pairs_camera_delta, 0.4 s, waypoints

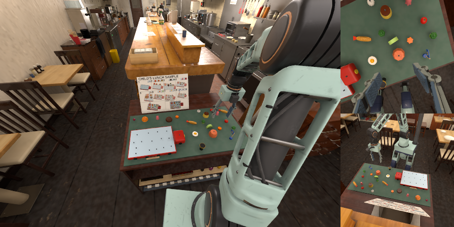R 300 6 668, 0 71 70, 100 -2 2, 77. Base. Camera 707, 0 -70 -71

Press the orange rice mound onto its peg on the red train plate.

position x=+5 y=+89 z=+100 rotation rx=+0.2 ry=-4.4 rz=-5.1 | base forward=+0 left=+0 turn_left=+0.0
